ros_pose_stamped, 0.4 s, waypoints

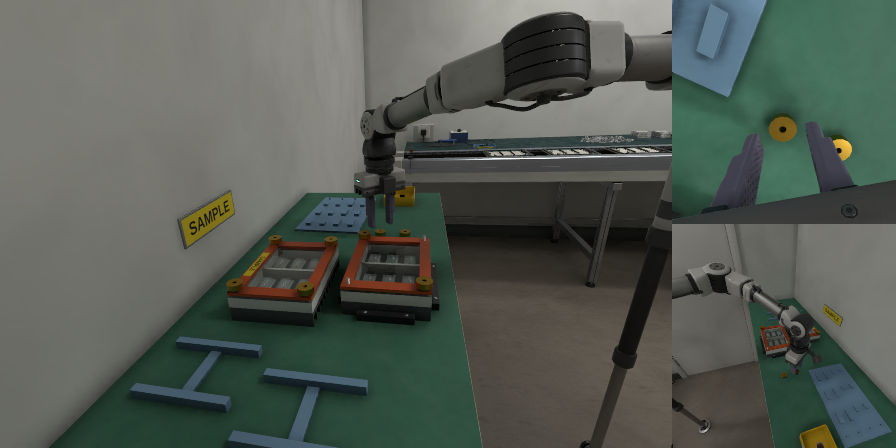R 761 -219 40, 0 1 -100, -92 -39 0, 38. Base. Camera 868 574 346, 0 -93 -36, -100 2 -6
pose: {position: {x: 0.7611, y: -0.2192, z: 0.0401}, orientation: {x: -0.832, y: 0.554, z: 0.003, w: 0.004}}
gripper: {position: 0.0380}
base: {forward: 0.0000, left: 0.0000, turn_left: 0.000}

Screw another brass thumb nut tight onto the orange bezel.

pose: {position: {x: 0.7626, y: -0.2191, z: 0.0117}, orientation: {x: -0.833, y: 0.553, z: -0.004, w: 0.000}}
base: {forward: 0.0001, left: 0.0000, turn_left: 0.000}
